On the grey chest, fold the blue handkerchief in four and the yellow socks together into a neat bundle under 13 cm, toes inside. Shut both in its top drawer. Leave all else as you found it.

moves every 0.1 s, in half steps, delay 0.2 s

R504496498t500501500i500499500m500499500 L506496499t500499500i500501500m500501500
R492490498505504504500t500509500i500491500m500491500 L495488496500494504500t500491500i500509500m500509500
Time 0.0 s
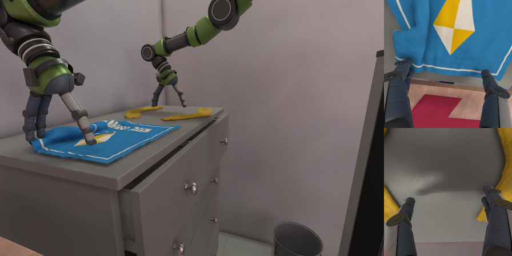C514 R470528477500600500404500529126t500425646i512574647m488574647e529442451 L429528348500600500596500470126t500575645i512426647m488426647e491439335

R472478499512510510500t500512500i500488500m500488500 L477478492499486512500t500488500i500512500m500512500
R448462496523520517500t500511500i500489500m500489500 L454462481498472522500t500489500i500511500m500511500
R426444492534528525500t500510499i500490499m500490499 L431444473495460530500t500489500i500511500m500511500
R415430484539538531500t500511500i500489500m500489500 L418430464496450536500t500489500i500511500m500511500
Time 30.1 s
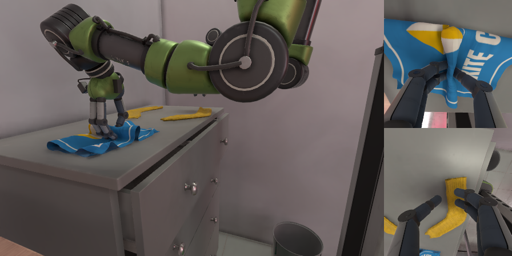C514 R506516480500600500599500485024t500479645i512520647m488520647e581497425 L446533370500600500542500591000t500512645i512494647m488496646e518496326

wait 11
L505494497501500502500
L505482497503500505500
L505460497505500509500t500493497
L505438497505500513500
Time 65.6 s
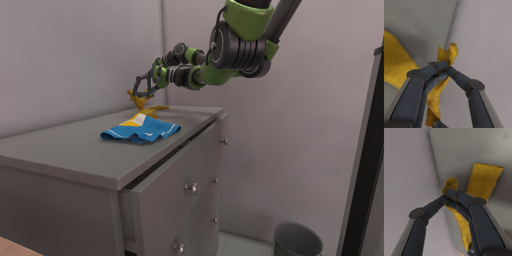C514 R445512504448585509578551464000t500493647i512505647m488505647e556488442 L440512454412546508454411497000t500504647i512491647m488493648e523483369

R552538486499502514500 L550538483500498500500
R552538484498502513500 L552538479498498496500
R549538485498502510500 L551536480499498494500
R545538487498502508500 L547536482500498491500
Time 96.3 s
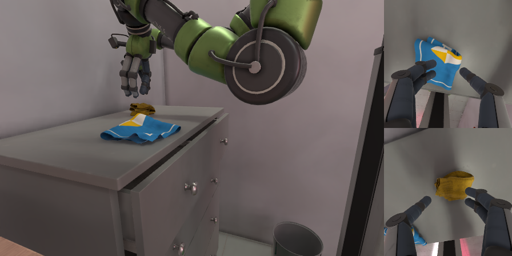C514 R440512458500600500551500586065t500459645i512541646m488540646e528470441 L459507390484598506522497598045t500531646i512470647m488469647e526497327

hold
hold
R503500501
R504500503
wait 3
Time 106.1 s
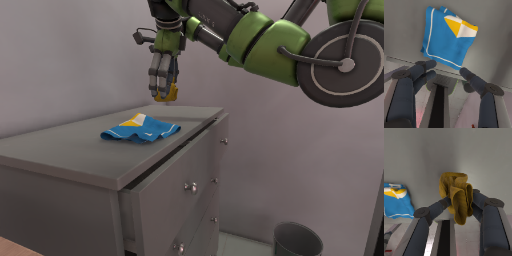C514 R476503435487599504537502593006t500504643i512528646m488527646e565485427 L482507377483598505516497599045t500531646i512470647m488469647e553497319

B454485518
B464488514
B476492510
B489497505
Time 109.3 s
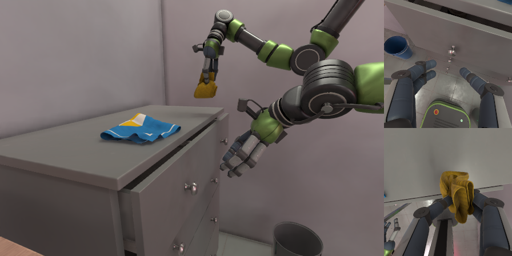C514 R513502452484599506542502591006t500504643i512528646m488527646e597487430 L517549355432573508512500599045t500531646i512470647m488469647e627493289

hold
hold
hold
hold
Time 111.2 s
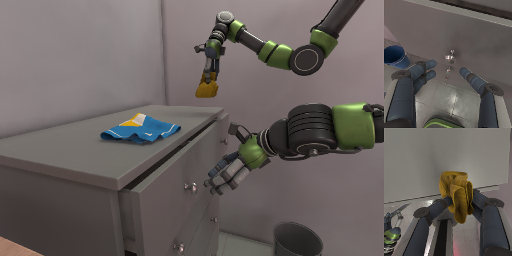C514 R514502456484599506544502590006t500504643i512528646m488527646e598487431 L508560358423563510513500599045t500531646i512470647m488469647e618496294

L472520503
L485512501
hold
hold
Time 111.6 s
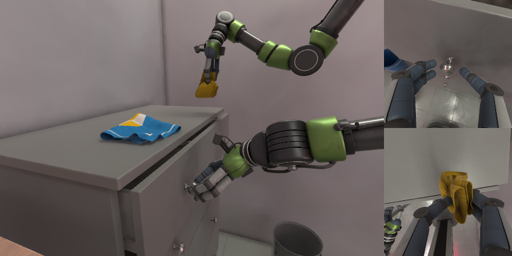C514 R514502456484599506544502590006t500504643i512528646m488527646e598487431 L500565360422562511514500599045t500531646i512470647m488469647e611497299

Lt500495500i500505500m500505500
Lt500494500m500506500
Li500505500
Lt500494500i500505500m500506500
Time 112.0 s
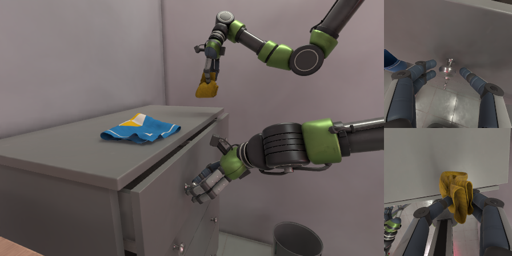C514 R514502456484599506544502590006t500504643i512528646m488527646e598487431 L499566361422562511514500599043t500531646i512470647m488470647e610497300

Lt500494500i500505500m500506500
Lt500499500i500505500m500506500
Li500506500m500501500
Lt500493498i500504499m500506498
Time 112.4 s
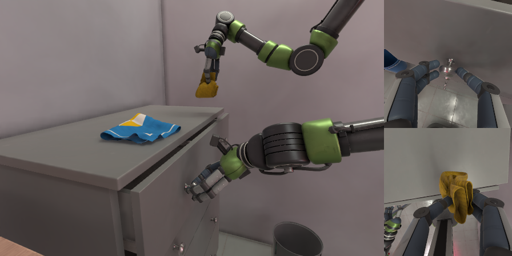C514 R514502456484599506544502590006t500504643i512528646m488527646e598487431 L499566361422562511514500599031t500524646i512477647m488476647e610497300

Lt500479492i500513495m500515494
Lt500468485i500521491m500524490
Lt500466482i500524489m500527489
Lt500467484
Lt500468484
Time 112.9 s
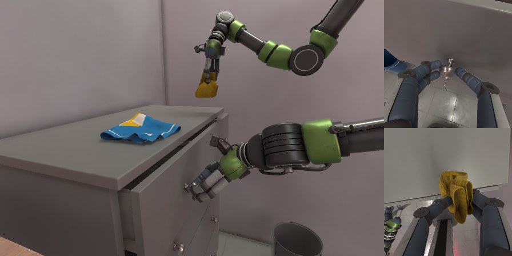C514 R514502456484599506544502590006t500504643i512528646m488527646e598487431 L499566361422562511514500599026t500522645i512479646m488478647e610498300

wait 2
L509498495
L520498491
L541498483499500498500
L561498474498500496500
L580498467499500494500
L593498462500500491500
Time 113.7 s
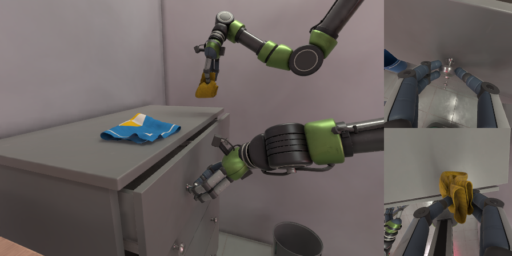C514 R514503456484599506544502590006t500504643i512528646m488527646e598487431 L501566360422562511514500599026t500522645i512479646m488478647e612497299

L599498461499500489500
L601498460498500488500
L599498461498500488500
L599498461498500488500
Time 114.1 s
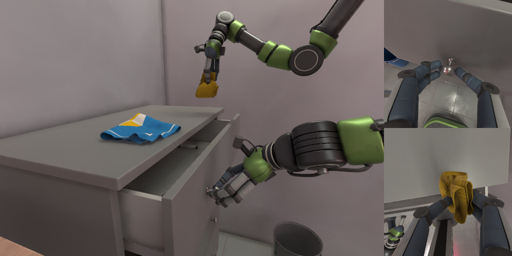C514 R514502456484599506544502590006t500504643i512528646m488527646e598487431 L514566355425565510513500599026t500522645i512479646m488478647e622494292

L599498461498500488500
L595498461498500488500
L582498466499500489500
L565498473
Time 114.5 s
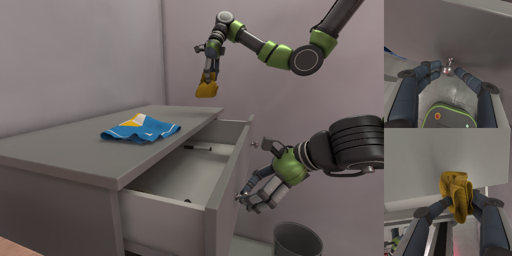C514 R514502456484599506544502590006t500504643i512528646m488527646e598487431 L530566349430570509513500599026t500522645i512479646m488478647e633489284

L541500483500500496500
hold
hold
hold
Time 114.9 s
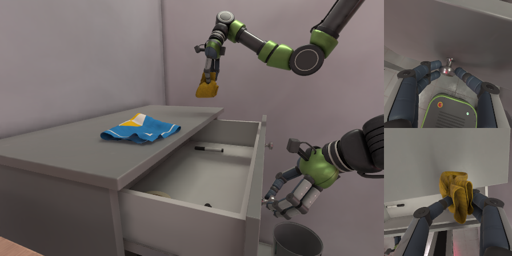C514 R514502456484599506544502590006t500504643i512528646m488527646e598487431 L542566344433574509513500599026t500522645i512480646m488478647e639485277

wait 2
Lt500483494i500513496m500514495
Lt500499500i500501500m500501500
Lt500501500i500499500m500499500
Lt500502500i500497500m500497500
Lt500503500i500496500m500497500
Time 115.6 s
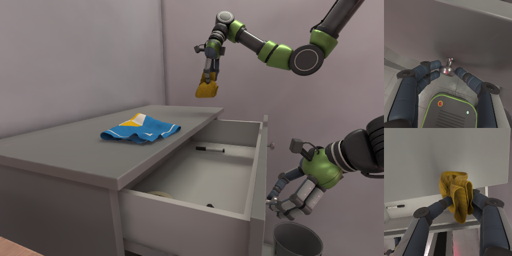C514 R514502456484599506544502590006t500504643i512528646m488527646e598487431 L542566344433574509513500599029t500524645i512478646m488477647e639484277

L502500499t500507499i500491500m500492499
Lt500510500i500490501m500491500
Lt500507500
Lm500496500
Lm500499500
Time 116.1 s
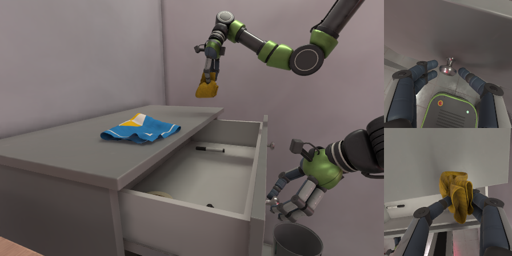C514 R514502456484599506544502590006t500504643i512528646m488527646e598487431 L542566344433574509513500599043t500530645i512471646m488470647e639484277

L504492498
L507480496499500498500
L512458496499502494500
L513432495498502488500
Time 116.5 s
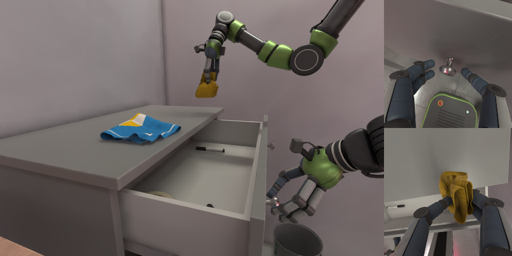C514 R514502456484599506544502590006t500504643i512528646m488527646e598487431 L542566344433574509513500599050t500534645i512467647m488467647e639484277

L508408498497504481500
L502386499495504473500
L490374503494506467500
L476372506495506464500
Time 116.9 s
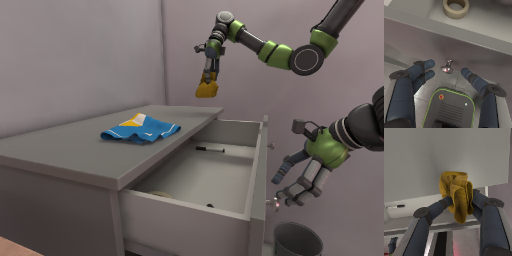C514 R514502456484599506544502590006t500504643i512528646m488527646e598487431 L544554344440579509515500599050t500534645i512467647m488467647e643482276

L453384514493506465500
L426402523493506470500
L402420534493506474500
L386432540495506478500
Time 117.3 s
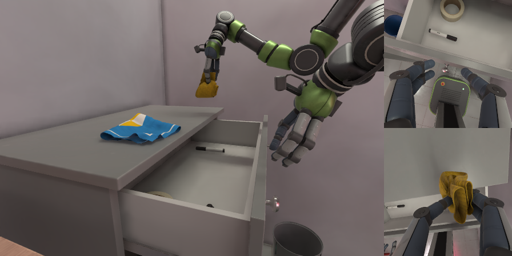C514 R514502456484599506544502590006t500504643i512528646m488527646e598487431 L540534345457590508518500598050t500534645i512467647m488467647e641486286

L378440544495506478500
R502498499 L375442546496504480500
L377446549496504480500
L380452555497504481500
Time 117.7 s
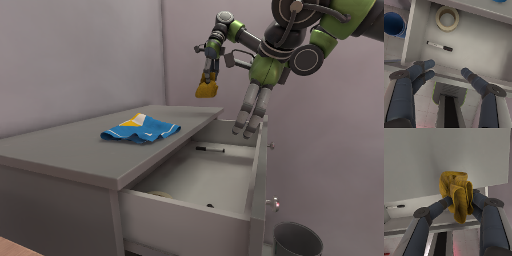C514 R514502456484599506544502590006t500504643i512528646m488527646e598487431 L521523352470595507522500598050t500534645i512467647m488467647e615497300

L386462567497504481500t500503501i500497500m500498500
L391474580495504482500
L395486592495504482500t500502500i500498500
L399494601495504482500
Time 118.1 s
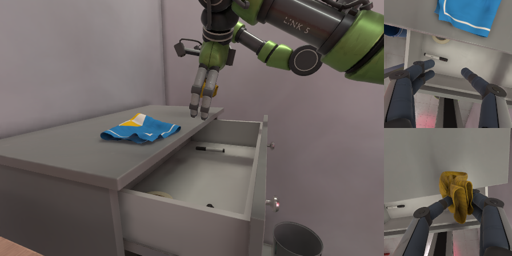C514 R514502456484599506544502590006t500504643i512528646m488527646e598487431 L501516362481598505524499597052t500535646i512466647m488466647e584497311

L403500603495504482500
L405500602495504482500
L415502592496502484500
L431500575496502488500
